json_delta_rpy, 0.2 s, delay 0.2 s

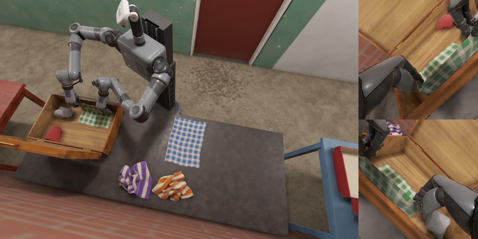R 542 -230 890, -4 -2 -100, 78 63 -4, 0, tips 16 38 123, 24 50 125, 6 52 126, -13 48 121. L 449 -59 888, -4 -2 -100, -95 -32 5, 0, tips 13 -41 123, 24 -49 124, 6 -52 125, -13 -47 121. Base. Camera 562 687 1999, -32 -22 -92, -62 78 3

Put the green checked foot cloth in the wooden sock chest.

{"right": {"position": {"x": 6.9, "y": 3.3, "z": -8.1}, "rotation": {"roll": -1.2, "pitch": 2.4, "yaw": 0.0}}, "left": {"position": {"x": 7.2, "y": 3.7, "z": -7.8}, "rotation": {"roll": -1.3, "pitch": 2.3, "yaw": -0.3}}}
